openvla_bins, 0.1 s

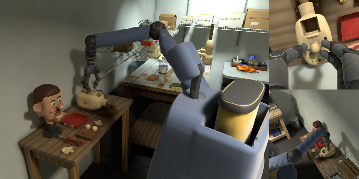R -311 -18 1576, -5 91 41, -65 28 -71, 33, tips 0 -28 176, 15 27 178, -15 28 178. Base. Camera 813, 3 -91 -41

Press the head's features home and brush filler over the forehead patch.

128 124 126 129 127 128 77 128 126 128 128 130 128 128 130 128 128 128 128
